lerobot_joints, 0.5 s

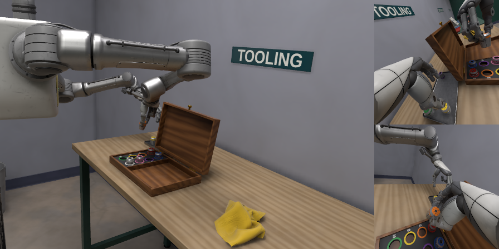R joints 85 33 -90 100 -118 27 -128, 504 145 186, -11 27 -96, 59 79 16, 24, tips 15 29 134, 26 69 136, 6 69 135, -11 47 60. L joints 20 52 -13 104 86 -63 -25, 616 317 143, 3 -28 -96, -64 74 -23, 57, tips 13 -14 134, 26 -87 136, 7 -87 136, -11 -43 72. Torso joints 842. Base. Camera 22 -1076 534, 49 84 -26, 87 -49 7
{"right_j1.pos": 85.3, "right_j2.pos": 33.0, "right_j3.pos": -90.4, "right_j4.pos": 100.0, "right_j5.pos": -117.9, "right_j6.pos": 27.0, "right_j7.pos": -128.0, "right_grip.pos": 23, "right_thumb_x.pos": 15.0, "right_thumb_y.pos": 29.0, "right_thumb_z.pos": 134.0, "right_index_x.pos": 26.2, "right_index_y.pos": 69.4, "right_index_z.pos": 135.6, "right_middle_x.pos": 6.1, "right_middle_y.pos": 68.9, "right_middle_z.pos": 135.4, "right_ring_x.pos": -11.0, "right_ring_y.pos": 46.5, "right_ring_z.pos": 60.1, "left_j1.pos": 19.9, "left_j2.pos": 51.8, "left_j3.pos": -12.8, "left_j4.pos": 103.5, "left_j5.pos": 85.6, "left_j6.pos": -63.3, "left_j7.pos": -24.6, "left_grip.pos": 55, "left_thumb_x.pos": 12.5, "left_thumb_y.pos": -13.8, "left_thumb_z.pos": 134.1, "left_index_x.pos": 25.9, "left_index_y.pos": -87.1, "left_index_z.pos": 135.8, "left_middle_x.pos": 6.5, "left_middle_y.pos": -87.4, "left_middle_z.pos": 135.6, "left_ring_x.pos": -10.8, "left_ring_y.pos": -43.1, "left_ring_z.pos": 71.5, "t1.pos": 842.4, "forward.pos": 0.0, "left.pos": 0.0, "turn_left.pos": 0.0}

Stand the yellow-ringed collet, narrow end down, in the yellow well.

{"right_j1.pos": 87.7, "right_j2.pos": 21.7, "right_j3.pos": -100.2, "right_j4.pos": 90.1, "right_j5.pos": -117.5, "right_j6.pos": 29.2, "right_j7.pos": -139.2, "right_grip.pos": 9, "right_thumb_x.pos": 16.0, "right_thumb_y.pos": 51.0, "right_thumb_z.pos": 127.0, "right_index_x.pos": 24.0, "right_index_y.pos": 56.9, "right_index_z.pos": 131.7, "right_middle_x.pos": 6.9, "right_middle_y.pos": 59.8, "right_middle_z.pos": 131.9, "right_ring_x.pos": -11.0, "right_ring_y.pos": 45.7, "right_ring_z.pos": 60.7, "left_j1.pos": 23.4, "left_j2.pos": 49.5, "left_j3.pos": -24.0, "left_j4.pos": 100.1, "left_j5.pos": 66.5, "left_j6.pos": -63.4, "left_j7.pos": -18.4, "left_grip.pos": 55, "left_thumb_x.pos": 12.7, "left_thumb_y.pos": -14.3, "left_thumb_z.pos": 134.1, "left_index_x.pos": 25.8, "left_index_y.pos": -87.2, "left_index_z.pos": 135.8, "left_middle_x.pos": 6.5, "left_middle_y.pos": -87.4, "left_middle_z.pos": 135.6, "left_ring_x.pos": -10.8, "left_ring_y.pos": -43.1, "left_ring_z.pos": 71.6, "t1.pos": 842.5, "forward.pos": 0.0, "left.pos": -0.1, "turn_left.pos": 0.0}
